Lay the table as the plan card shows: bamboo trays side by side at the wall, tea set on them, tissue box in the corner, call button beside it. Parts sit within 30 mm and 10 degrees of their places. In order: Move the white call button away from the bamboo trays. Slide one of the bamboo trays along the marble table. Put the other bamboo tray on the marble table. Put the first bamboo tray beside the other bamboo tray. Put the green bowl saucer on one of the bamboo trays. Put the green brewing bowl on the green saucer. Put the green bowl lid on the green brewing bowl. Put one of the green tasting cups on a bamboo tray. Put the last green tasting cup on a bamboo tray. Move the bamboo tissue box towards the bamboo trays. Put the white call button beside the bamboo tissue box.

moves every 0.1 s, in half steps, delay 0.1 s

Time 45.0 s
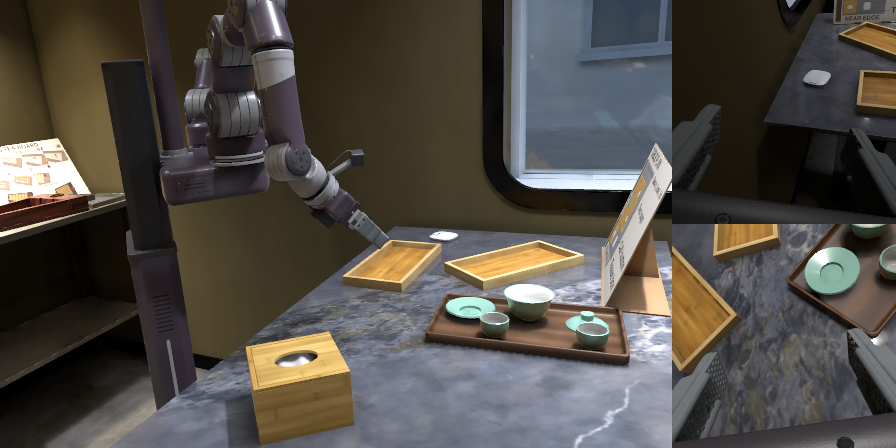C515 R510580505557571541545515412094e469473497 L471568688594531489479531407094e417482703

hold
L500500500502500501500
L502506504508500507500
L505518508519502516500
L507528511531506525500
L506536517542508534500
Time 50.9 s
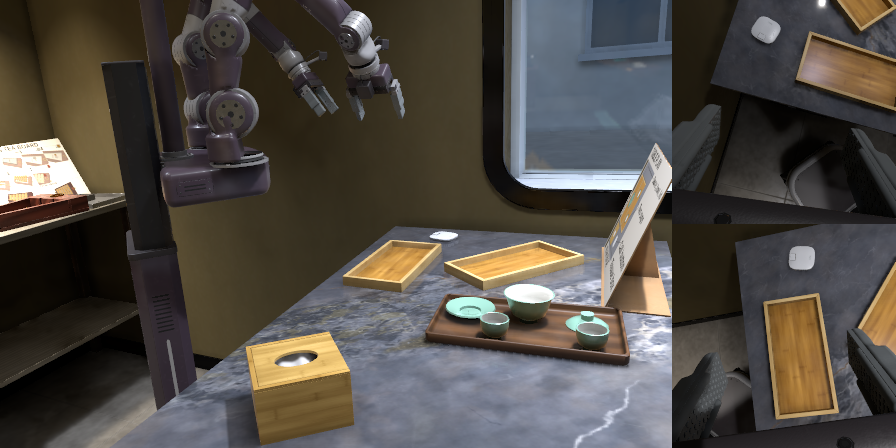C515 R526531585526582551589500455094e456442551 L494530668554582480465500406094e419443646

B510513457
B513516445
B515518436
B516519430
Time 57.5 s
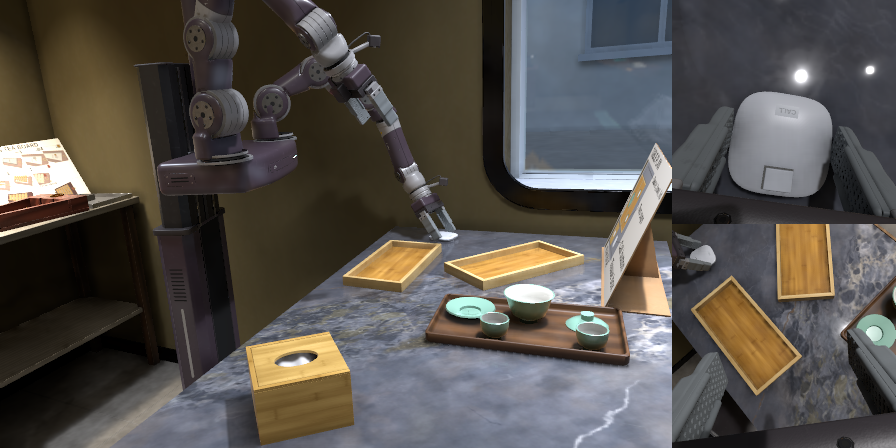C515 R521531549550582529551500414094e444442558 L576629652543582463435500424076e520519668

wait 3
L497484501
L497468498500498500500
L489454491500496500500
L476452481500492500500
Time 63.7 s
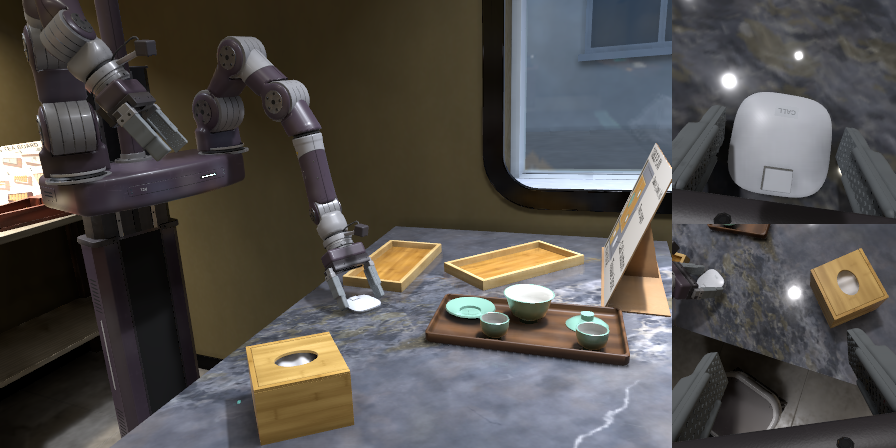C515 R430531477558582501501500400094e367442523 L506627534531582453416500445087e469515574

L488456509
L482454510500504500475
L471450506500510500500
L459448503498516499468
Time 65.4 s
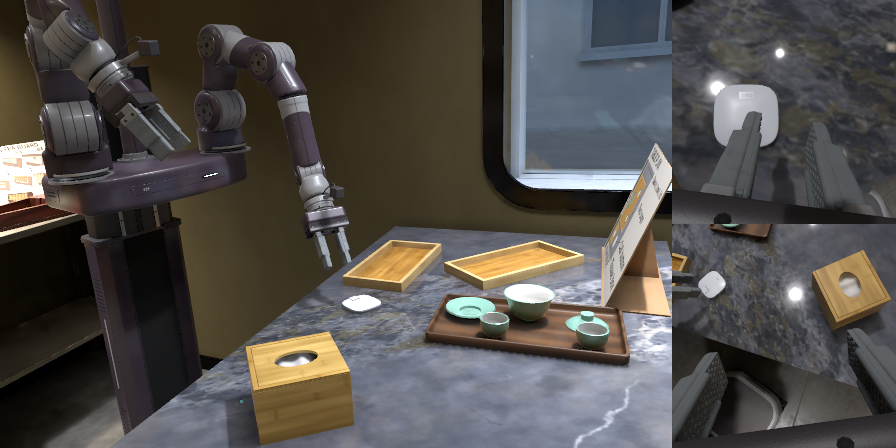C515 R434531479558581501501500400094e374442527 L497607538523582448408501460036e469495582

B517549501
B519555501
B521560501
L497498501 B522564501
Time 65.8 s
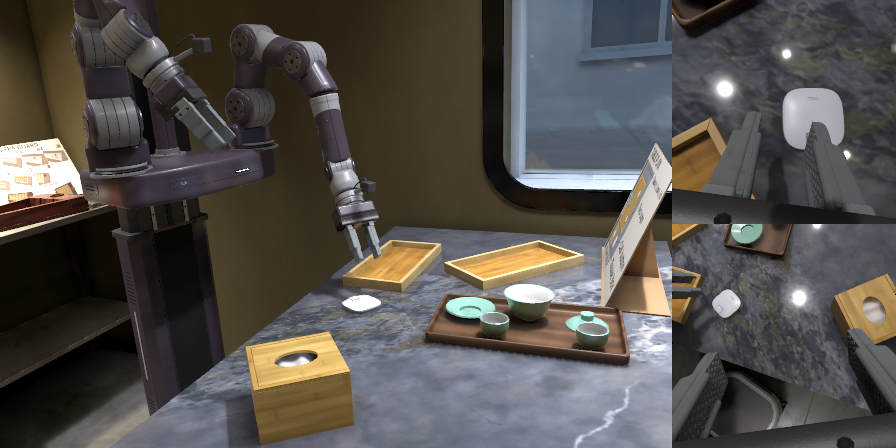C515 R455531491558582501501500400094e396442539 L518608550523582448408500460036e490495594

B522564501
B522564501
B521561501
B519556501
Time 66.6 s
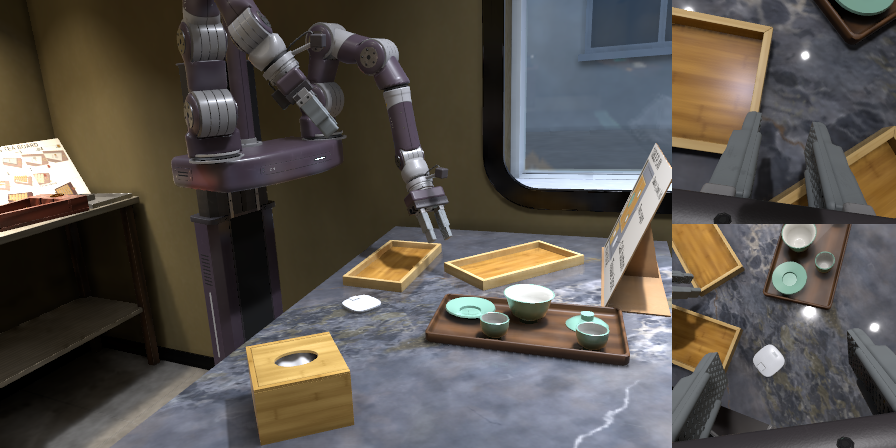C515 R501531517557582501502500400094e438442562 L563608577523582448409500460036e532494619

B504511500
hold
hold
hold
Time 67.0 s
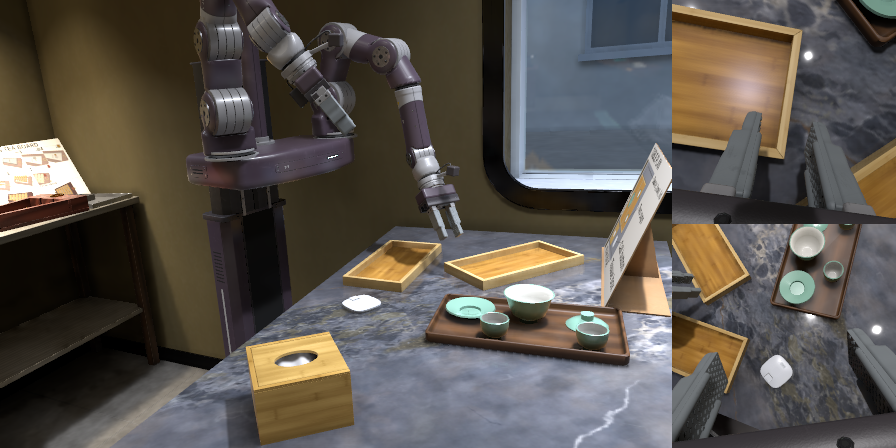C515 R502531518558582501502500400094e440442564 L565608578523582448409500460036e534494620

hold
hold
hold
hold
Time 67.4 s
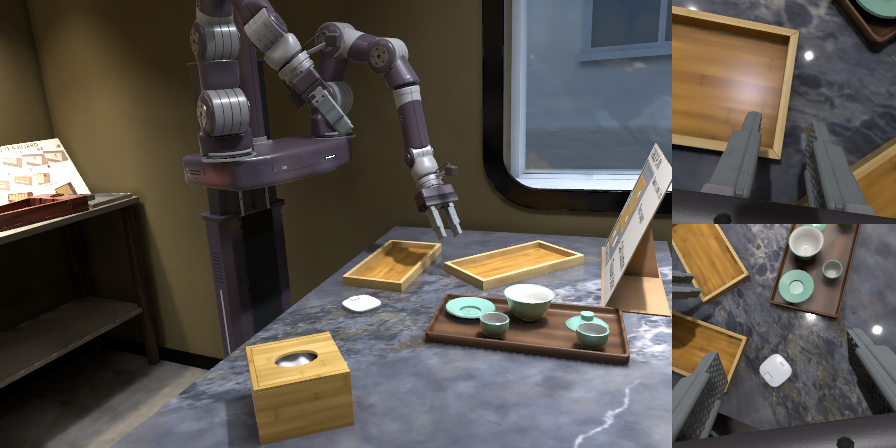C515 R503531518557582501502500400094e440442564 L566608578523582448409500460036e534495620

hold
L500514493
L504532486
L506546482
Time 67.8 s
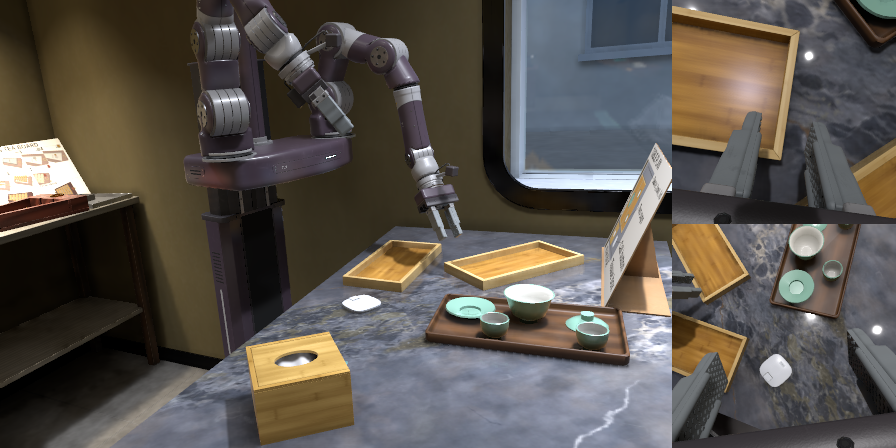C515 R503531518558582501502500400094e440442564 L566610576523582448409500460036e535498618

L507550481
L504544481
L502536485
L502528489
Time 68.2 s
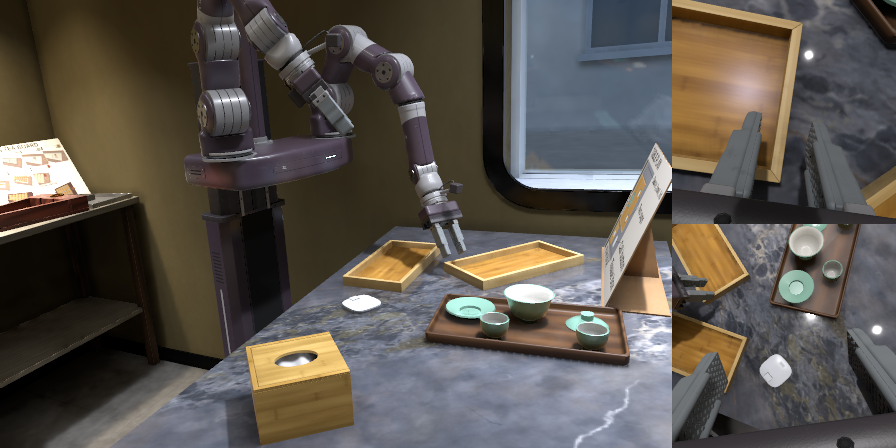C515 R503531518558582501502500400094e440442564 L567621572523582448409500460036e537507615

L502524492
L503522495
L502520497
L501512498
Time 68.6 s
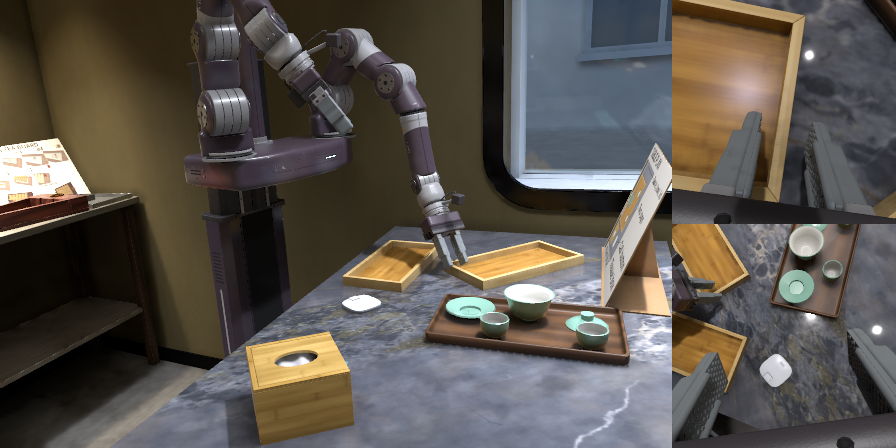C515 R503531518558582501502500400094e440442564 L568626570523582448409500460036e538513613

hold
hold
L497498501500500500464
hold
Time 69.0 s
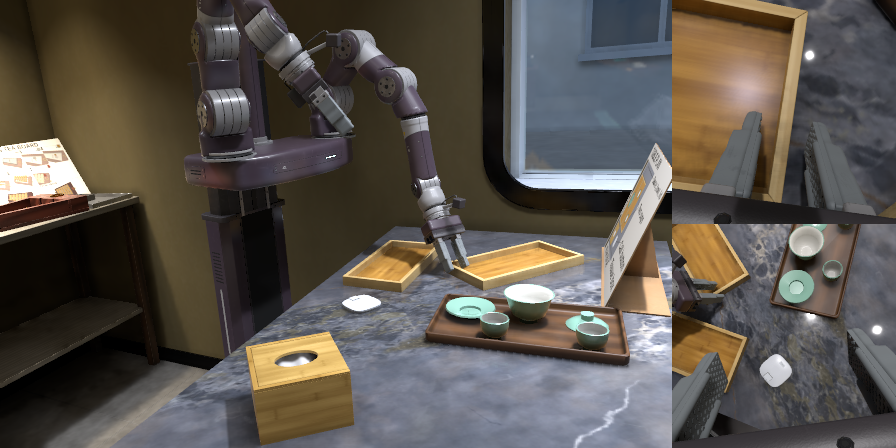C515 R503531518558582501502500400094e440442564 L568627570523582448409500460036e538513613

hold
hold
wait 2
L495498504500508500500
L489498507500516500500
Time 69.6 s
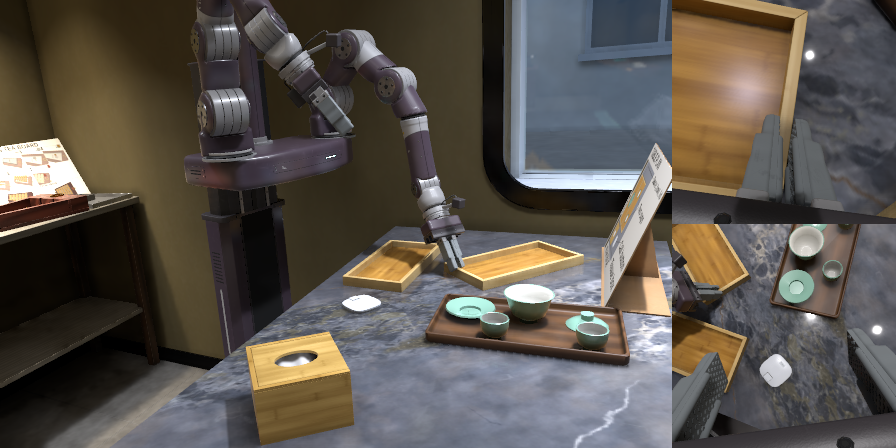C515 R503531518558582501502500400094e440442564 L568627570523582448408500460010e538513613

L483498509498522499500
L481498509500524500500
L482498510500524500500
L485498510500524500500
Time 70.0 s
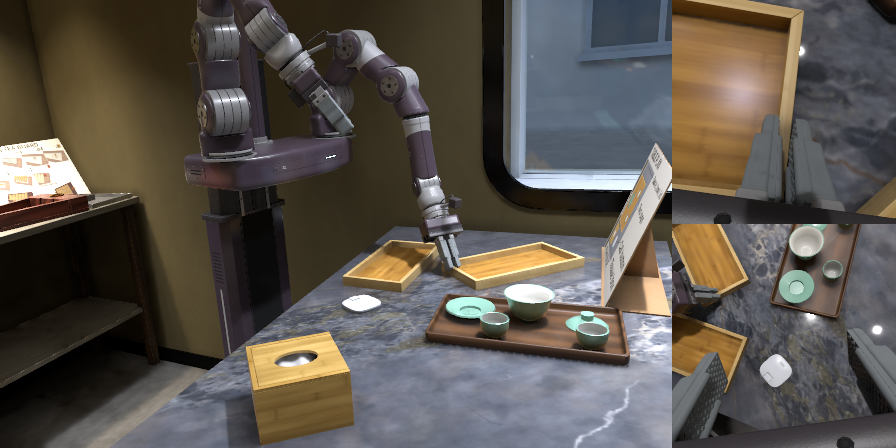C515 R503531518558582501502500400094e440442564 L565627572516582445404501473010e541513615

L485498510499524502500
L487498511499526502500
L489498510500526500500
L489498510500524500500
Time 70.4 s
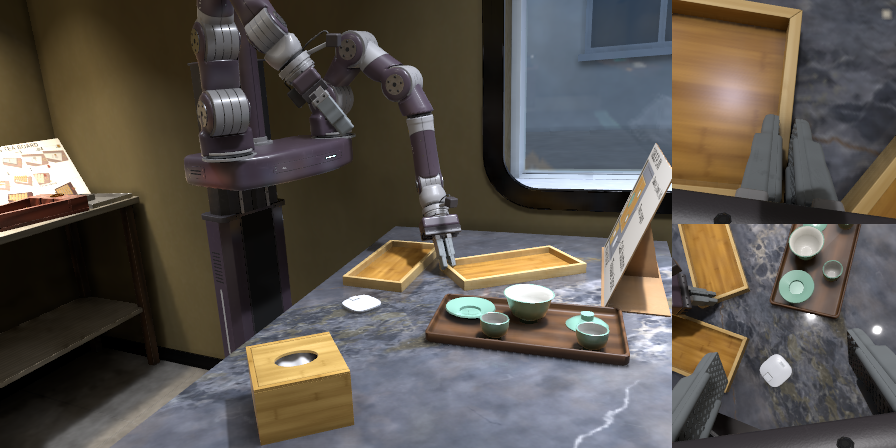C515 R503531518558582501502500400094e440442564 L563627574507582443401501489011e544512617

L491498511500524500500
L492498509499524502500
L492500509499520502500
L496500507500516500500
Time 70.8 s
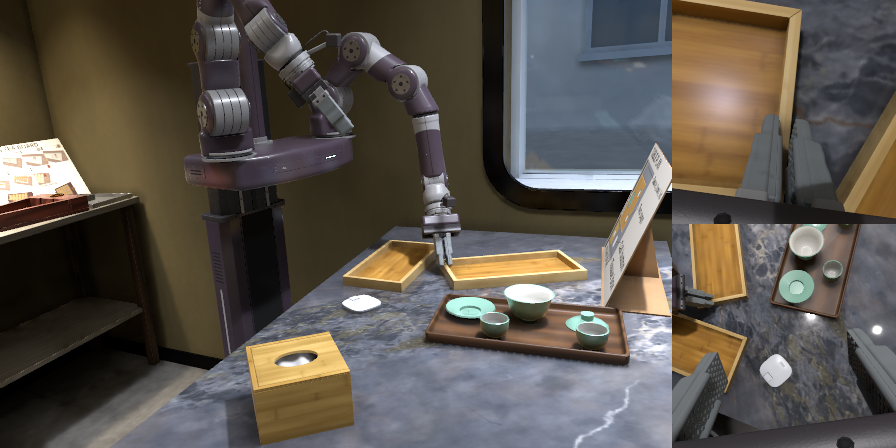C515 R503531518558582501502500400094e440442564 L561627576498582442400500505010e548513619

L495500504
L496498502502506501520
hold
L498498499500502500500
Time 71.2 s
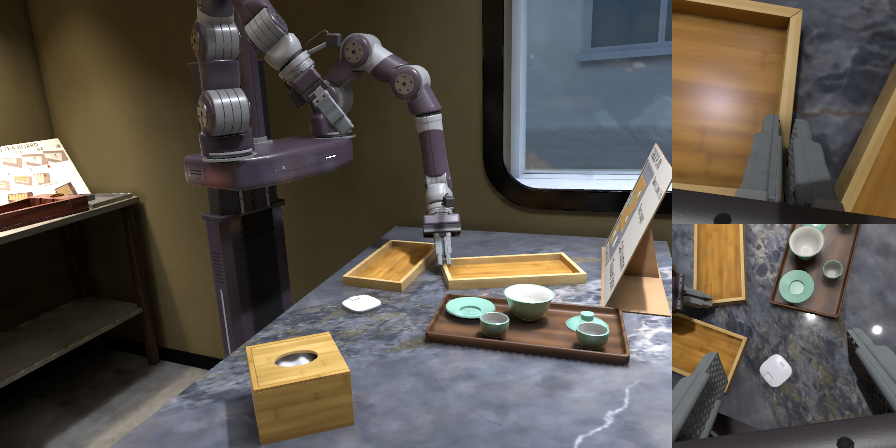C515 R503531518558582501502500400094e440442564 L561627577494582443401500510029e549512619

hold
hold
L499498502
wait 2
L499480506
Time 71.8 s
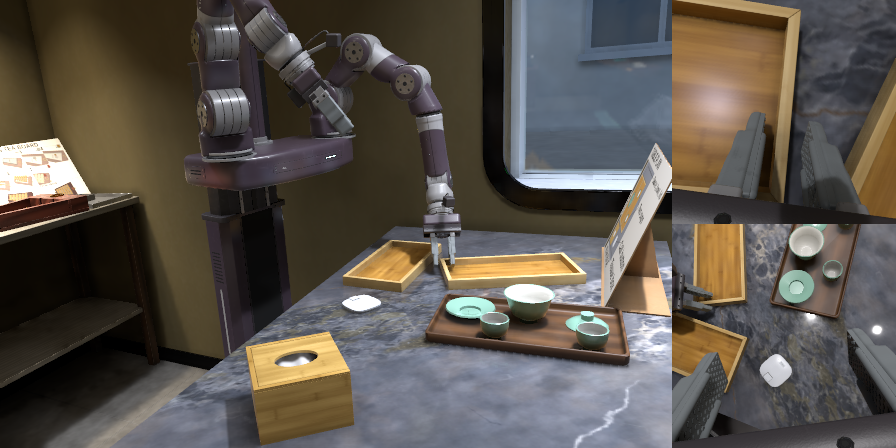C515 R503531518558582501502500400094e440442564 L561626577494582443401500511030e549512619

L498460515
L487454522500504500500
L468458530500508500503
L442466540503514499500
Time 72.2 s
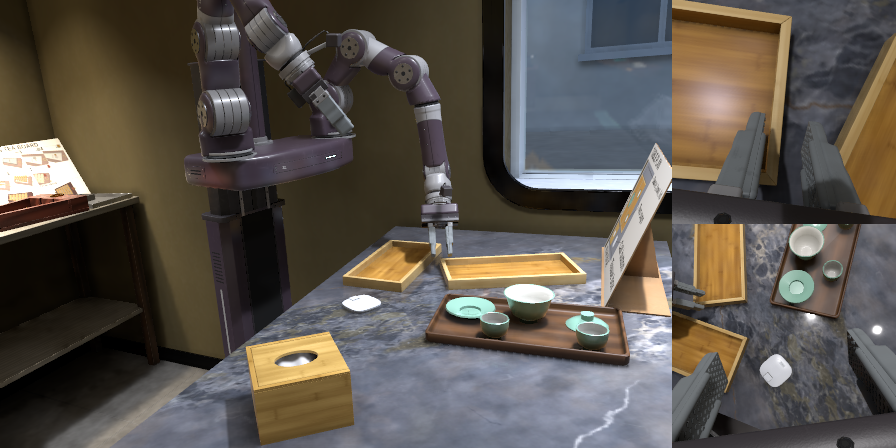C515 R503531518558582501502500400094e440442564 L558618581493582443401501513033e547504622

L418474552503520499503
L404478557504522500500
L400478559504524500503
L400478559504526500500
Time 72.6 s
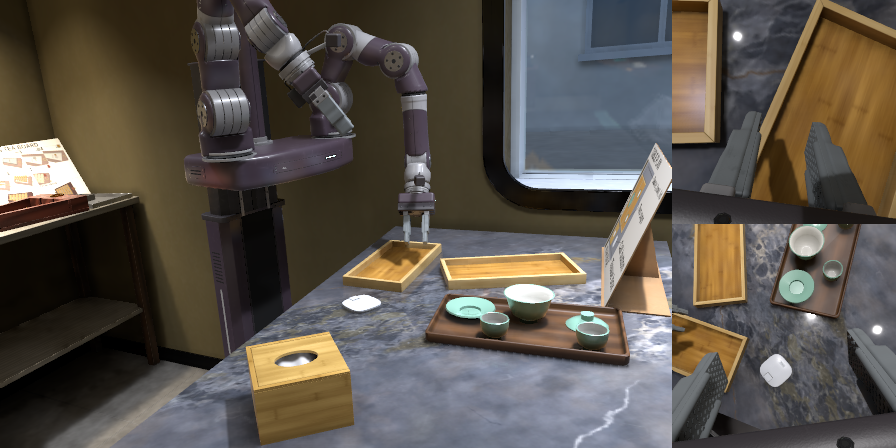C515 R503531518558582501502500400094e440442564 L540613593486584447404501528039e540496627

Re498500499 L400478559504524500500e475470522
Re499500502 L409480556503522499500e487474518
L420482548503520499503e491480516
Re501498498 L442486535503516499500e498486511
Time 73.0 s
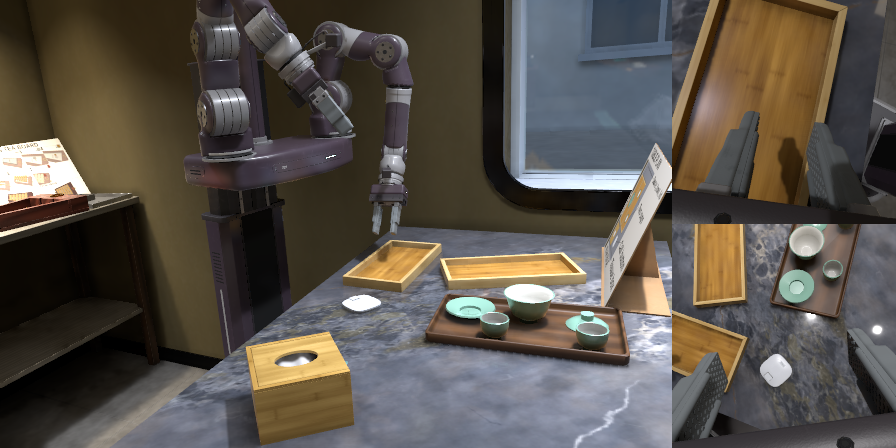C515 R503531518558582501502500400094e440441563 L520608606478585453410501544042e536491632

L461492523502510501500e501492505
L480496511e503498502
L492498505502502501500e503498499
Le504500498
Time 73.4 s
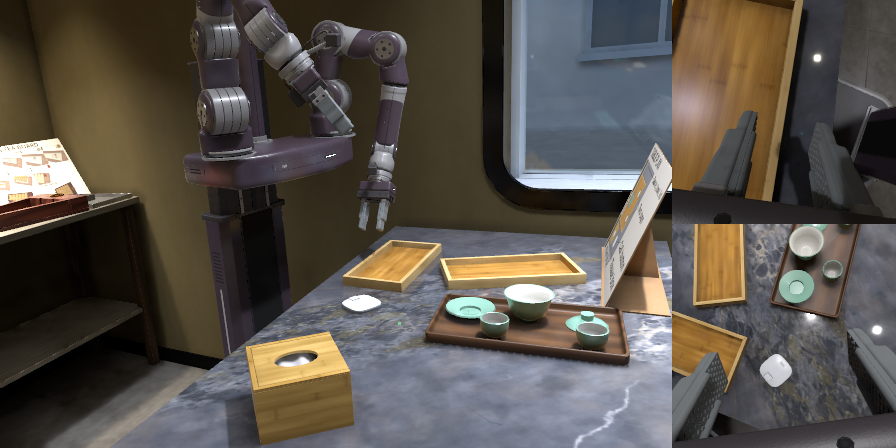C515 R503531518558582501502500400094e440441563 L517608608476586454411500547042e536490633

hold
hold
L498516496e507518492
L495534492e520538482
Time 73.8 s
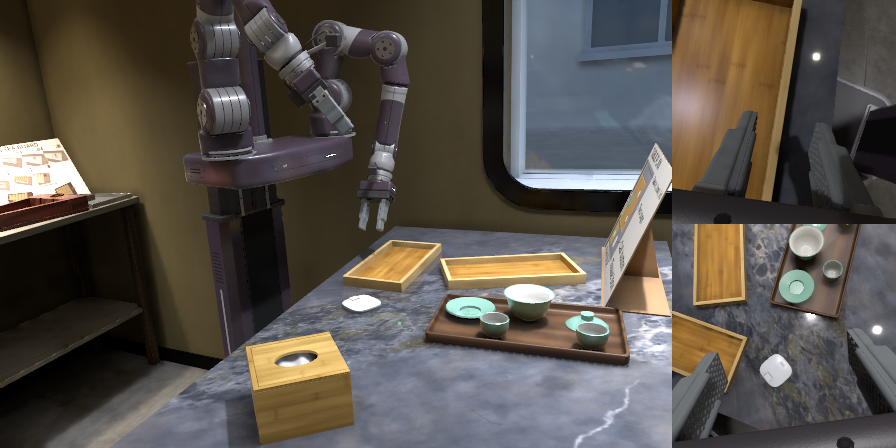C515 R503531518558582501502500400094e440441563 L516609608476586455412500547042e537491632

Re498504503 L493546489e524552475
Re500498500 L494550487e517556475
L494546487e512552475
Re499502502 L493536491e511542481
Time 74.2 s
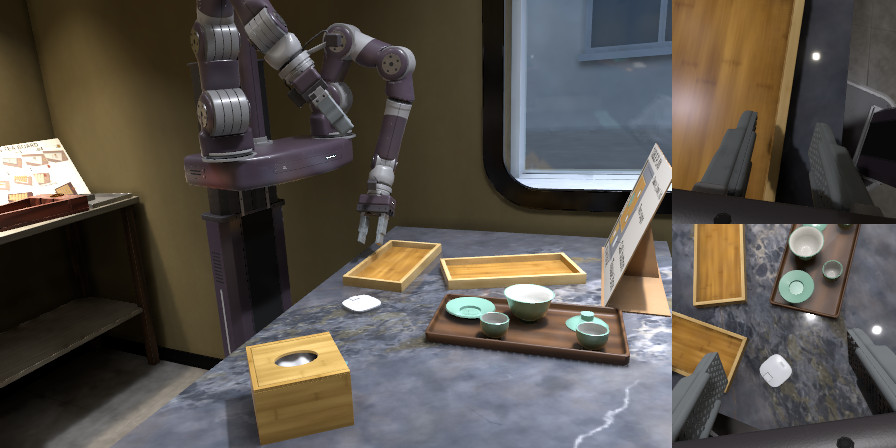C515 R503531518558582501502500400094e440442564 L515621604476586455412500547042e541502626

L496530495
L496526495
L496524495
L496520495
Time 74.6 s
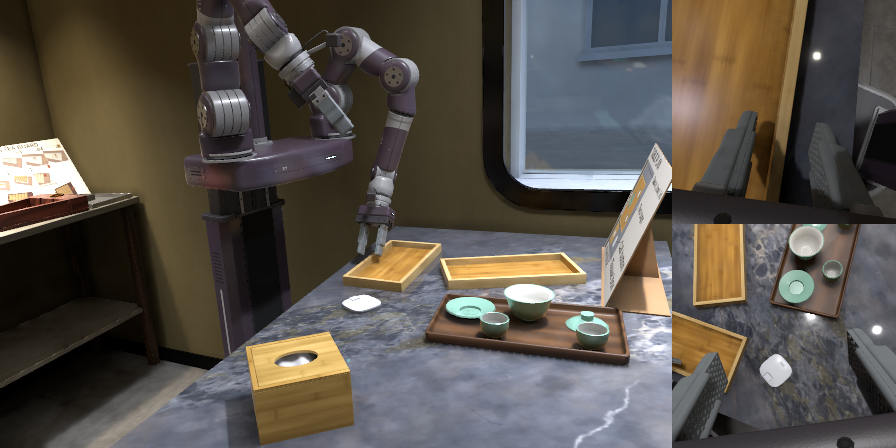C515 R503531518558582501502500400094e440442564 L514626603476586455412500547042e542509624

L498512496
L500502500
hold
L499498502
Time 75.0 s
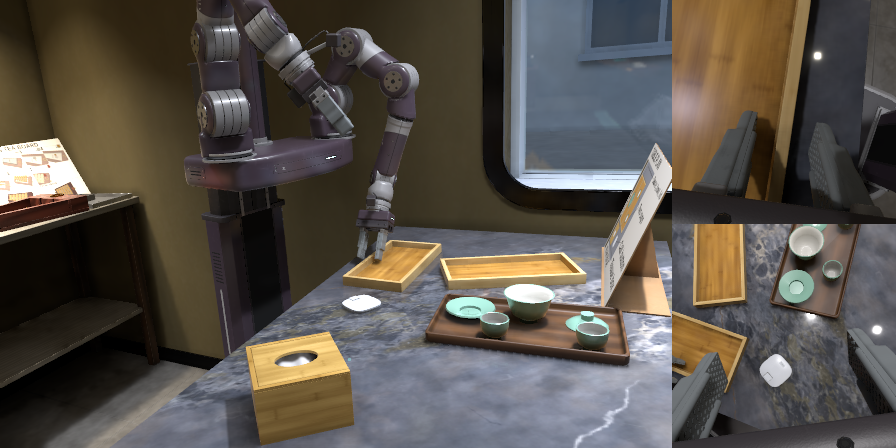C515 R503531518558582501502500400094e440442564 L514627603476586455412500547042e542510623

hold
L499498502500500500460
L499498502500500500460
L499500502500500500472
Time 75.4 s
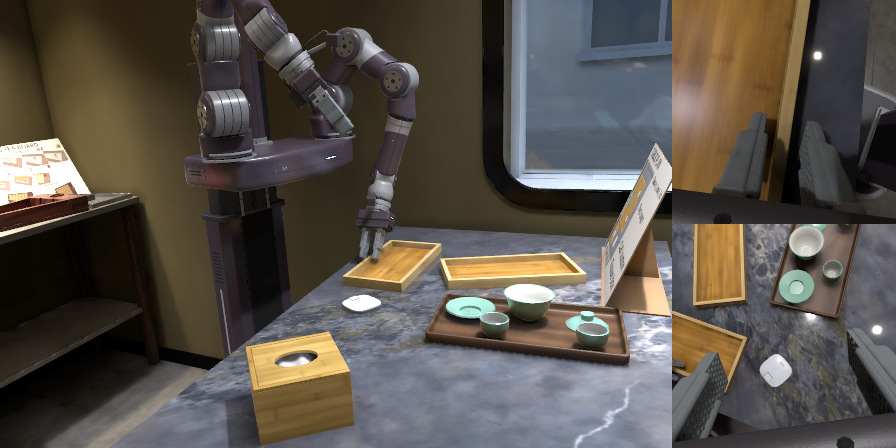C515 R503531518558582501502500400094e440442564 L514627603476586455412500547010e542510623

L498500499
hold
hold
hold
L499484502
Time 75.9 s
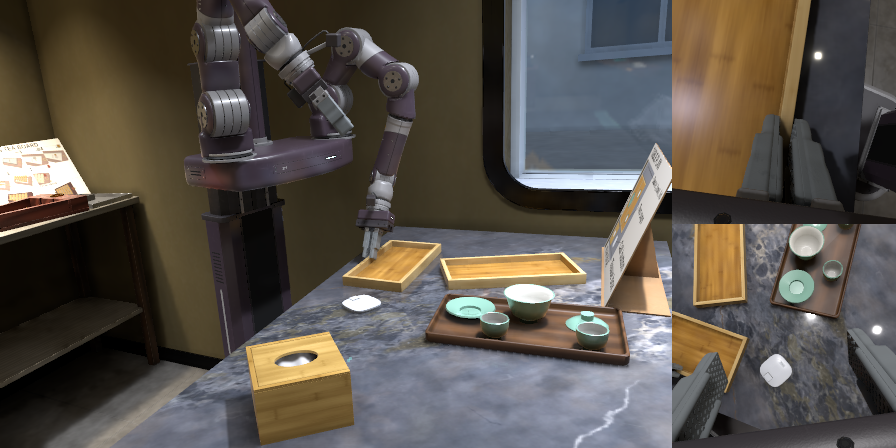C515 R503531518558582501502500400094e440442564 L514627603476586454412500547010e541510623

L502466501500498500500
L514454504498492499500
L528452507498484499500
L546466513498476499500
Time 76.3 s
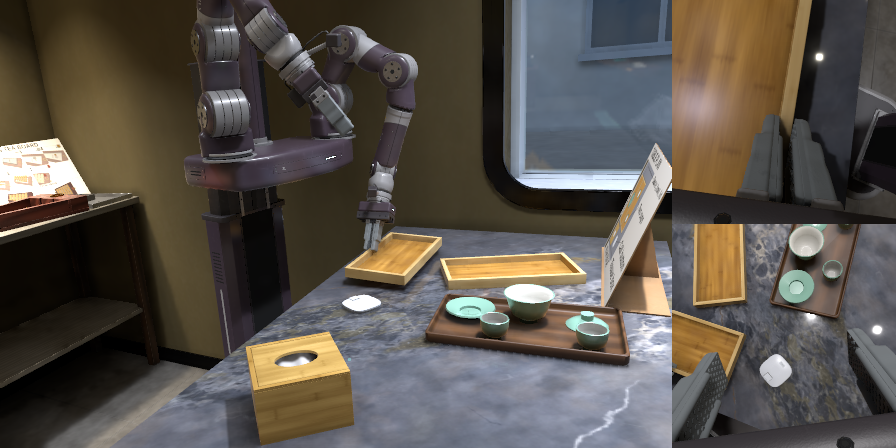C515 R503531518558582501502500400094e440442564 L517619604479586453409500541010e542502626

L561482515498468499500
L567490516500464500500
L570490518501462498500
L568490519499462497500
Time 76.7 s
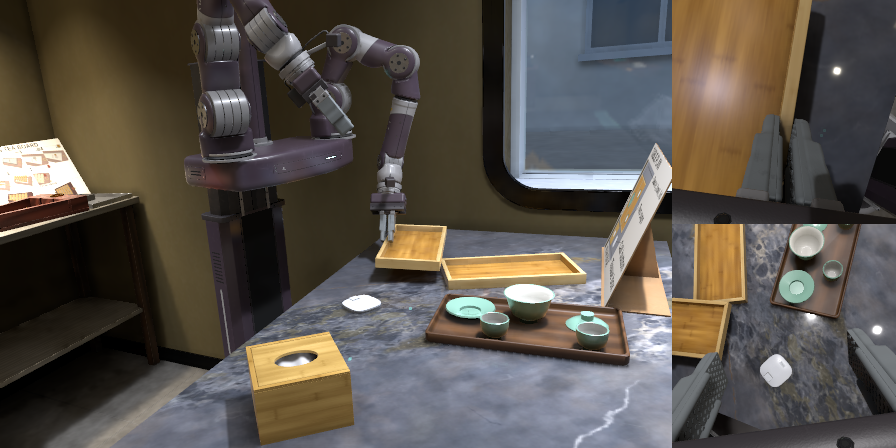C515 R503531518558582501502500400094e440442564 L531616607491586449401499516010e545498635

L568492519499464497500
L568492519501464498500
L569492520501462498500
L568494519499462497500
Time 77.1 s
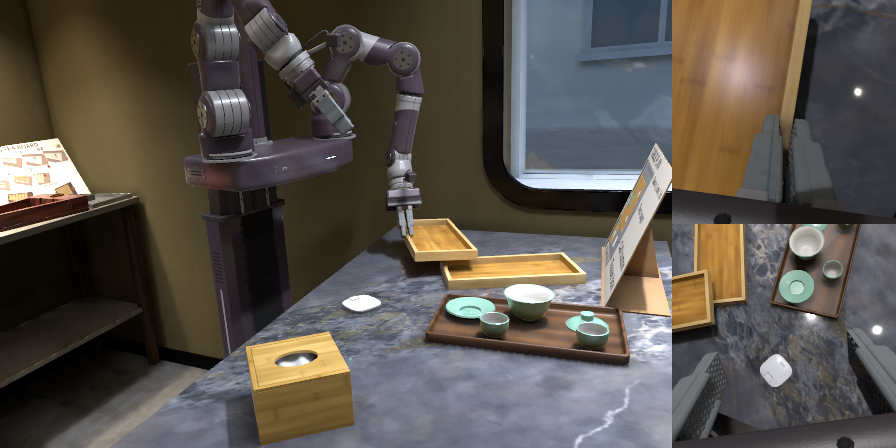C515 R503531518558582501502500400094e440442564 L545615611505586449401499489010e547497640

L569494520499462497500
L568494522501464498500
L567496521501464498500
L568496522499464497500
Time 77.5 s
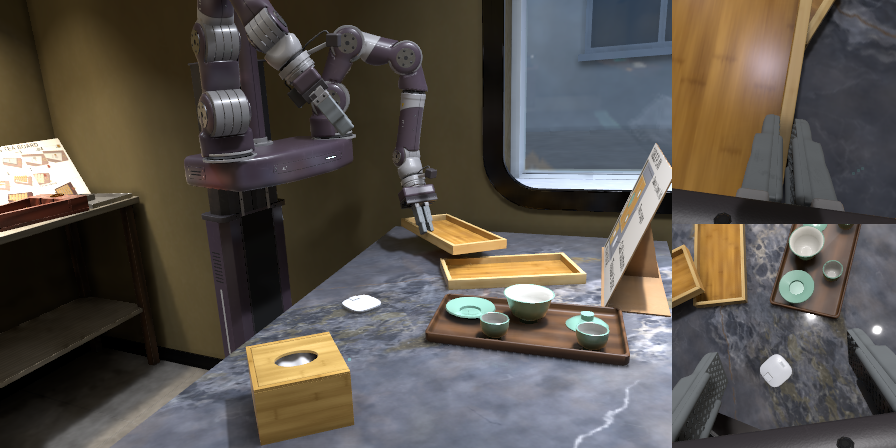C515 R503531518558582501502500400094e440442564 L560615615519586452407499462010e549496643

L567498523501464498500
L567498523501462498500
L566498522501462498500
L566498522501464498500
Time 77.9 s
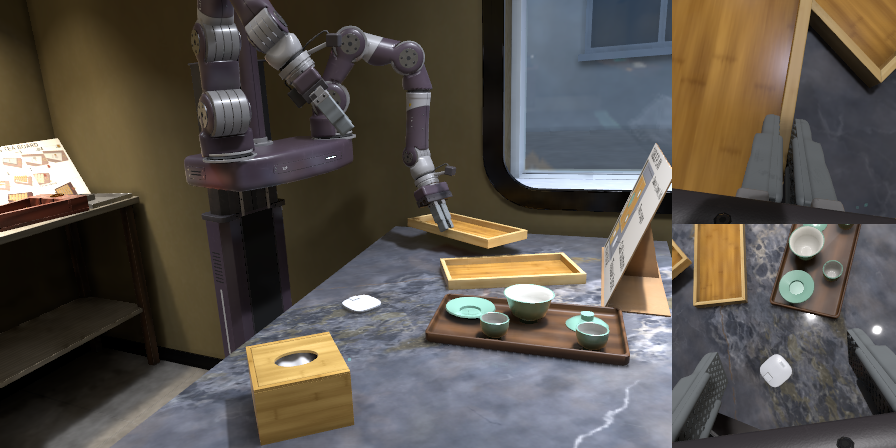C515 R503531518558582501502500400094e440442564 L576615620532586460424499435010e550497644

L566500522502464497500
L566500522502464497500
L563500523501464498500
L558498520501468498500
